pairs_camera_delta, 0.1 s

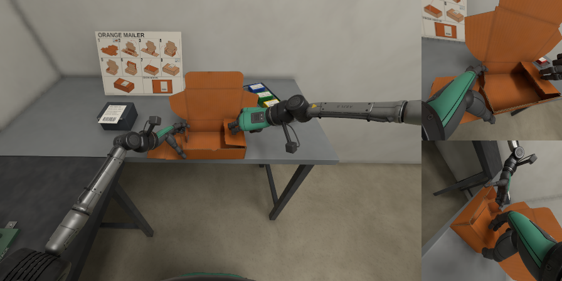R 118 -36 671, -9 18 98, -100 -1 -8, 49, tips 15 15 125, 23 77 125, 6 80 126, -10 40 66, -22 39 60. L -85 15 683, 75 47 48, 4 68 -73, 96, tips -6 -4 123, 30 -130 107, 3 -134 106, -12 -131 104, -31 -125 83. Base. Head 2 46. Camera 1414, 0 -68 -74

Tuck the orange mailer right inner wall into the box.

R: position x=-10 y=+7 z=+13 rotation rx=+0.0 ry=+3.3 rz=-1.6 grip=+4 thumb thumb_x=+0 thumb_y=+0 thumb_z=+0 index index_x=+1 index_y=+9 index_z=+1 middle middle_x=+0 middle_y=-1 middle_z=+0 ring ring_x=-1 ring_y=+0 ring_z=+0 little little_x=+0 little_y=+0 little_z=+0 | L: position x=+2 y=+2 z=+2 rotation rx=-1.1 ry=+0.5 rz=+0.0 thumb thumb_x=+2 thumb_y=-2 thumb_z=+1 index index_x=-5 index_y=+0 index_z=+0 middle middle_x=+3 middle_y=+5 middle_z=+3 ring ring_x=+0 ring_y=+0 ring_z=+0 little little_x=+0 little_y=+0 little_z=+0 | base forward=+0 left=+0 turn_left=+0.0 | head pan=+0.1 tilt=+0.0
